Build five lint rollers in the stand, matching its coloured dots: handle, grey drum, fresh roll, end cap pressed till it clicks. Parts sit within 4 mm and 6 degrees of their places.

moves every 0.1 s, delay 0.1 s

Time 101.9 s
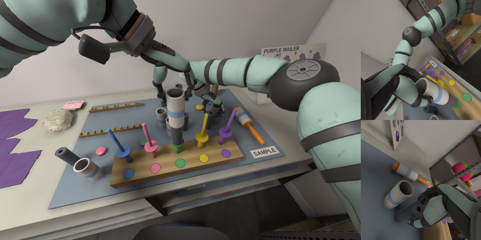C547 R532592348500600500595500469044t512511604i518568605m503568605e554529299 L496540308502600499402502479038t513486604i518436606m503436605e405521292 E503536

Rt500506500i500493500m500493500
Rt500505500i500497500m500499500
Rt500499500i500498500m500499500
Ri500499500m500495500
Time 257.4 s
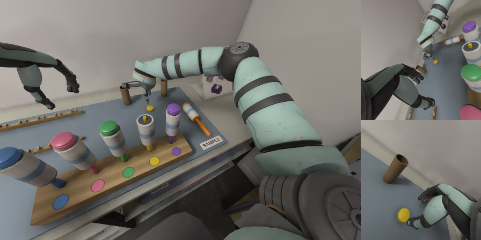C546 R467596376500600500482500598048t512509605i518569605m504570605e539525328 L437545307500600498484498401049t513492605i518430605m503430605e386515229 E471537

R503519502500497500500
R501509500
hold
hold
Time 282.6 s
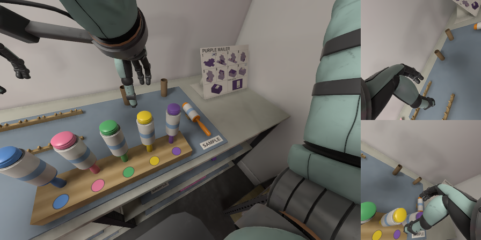C546 R480537308504600500504500600070t513498604i518580605m503580606e550481300 L408542314500600498509498400049t513492605i518430605m503430605e383517224 E471537

hold
hold
hold
hold
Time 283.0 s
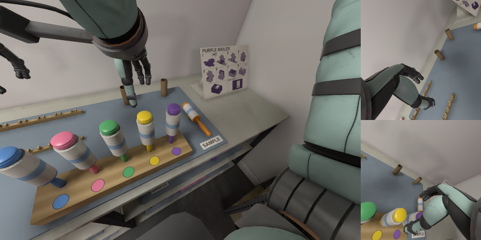C546 R480537308504600500504500600070t513498604i518580605m503580606e550481300 L408542314500600498509498400049t513492605i518430605m503430605e383517224 E471537

done
